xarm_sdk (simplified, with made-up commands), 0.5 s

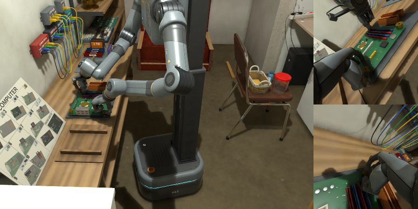R 503 -81 30, 1 -1 -100, 48 -88 1, 9, tips 18 29 107, 25 63 109, 6 44 66, -13 42 59. L 394 152 30, 1 1 -100, -81 59 0, 8, tips 18 -29 107, 25 -63 109, 6 -45 64, -14 -43 57. Base. Camera 365 1248 872, -18 -78 -60, -97 23 0
right.set_servo_cartesian([502.7, -80.8, 29.8, 179.4, 0.0, 28.8])
right.set_gripper_position(76)
right.move_thumb(17.7, 28.8, 107.2)
right.move_index(25.5, 63.4, 108.6)
right.move_middle(5.6, 44.4, 65.8)
right.move_ring(-13.4, 41.8, 58.5)
left.set_servo_cartesian([394.5, 152.1, 30.1, -179.9, 0.5, -126.3])
left.set_gripper_position(73)
left.move_thumb(17.9, -29.3, 106.7)
left.move_index(25.4, -63.2, 108.6)
left.move_middle(5.6, -44.9, 63.9)
left.move_ring(-13.6, -42.9, 56.8)
base.move(0.0, 0.0, 0.0)

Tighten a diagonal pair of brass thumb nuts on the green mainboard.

right.set_servo_cartesian([506.7, -81.4, 29.6, 179.7, 0.1, 82.8])
right.set_gripper_position(120)
right.move_thumb(17.7, 25.1, 107.1)
right.move_index(25.7, 67.0, 108.6)
right.move_middle(5.6, 43.4, 69.5)
right.move_ring(-13.4, 40.8, 62.6)
left.set_servo_cartesian([391.5, 154.2, 30.4, -179.9, 0.5, -72.2])
left.set_gripper_position(121)
left.move_thumb(17.9, -25.3, 107.7)
left.move_index(25.6, -67.1, 108.6)
left.move_middle(5.6, -44.9, 69.9)
left.move_ring(-13.6, -40.9, 62.8)
base.move(-0.1, 0.0, 0.0)
